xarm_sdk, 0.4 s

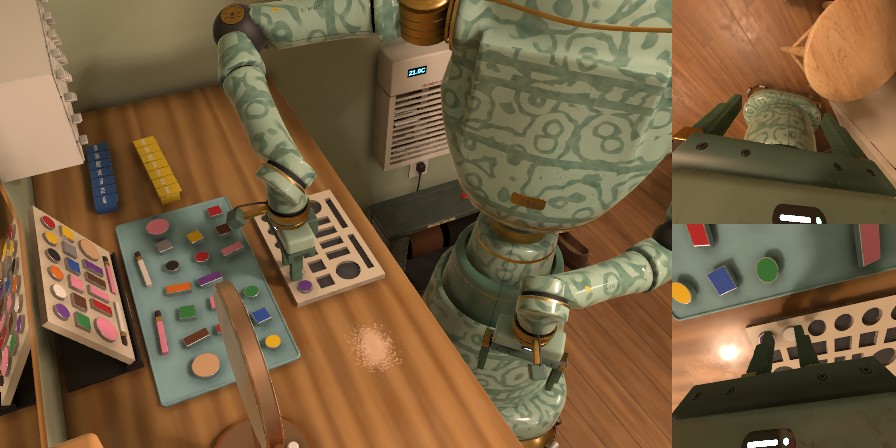R 387 -356 843, -1 0 -100, -71 -71 0, 29. L 346 59 687, 0 0 -100, 0 -100 0, 110. Base. Camera 1029 -32 1651, -67 -25 -70, -36 93 1
right.set_servo_cartesian([386.7, -355.6, 842.8, 179.8, 0.2, -44.9])
right.set_gripper_position(223)
left.set_servo_cartesian([345.6, 59.3, 686.6, -179.9, 0.1, 0.0])
left.set_gripper_position(850)
base.move(0.0, 0.0, 0.0)

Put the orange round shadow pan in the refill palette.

right.set_servo_cartesian([466.3, -362.9, 854.2, 179.8, 0.2, -44.9])
right.set_gripper_position(246)
left.set_servo_cartesian([345.8, 59.3, 686.5, -179.9, 0.1, 0.0])
base.move(0.0, -0.2, 0.0)
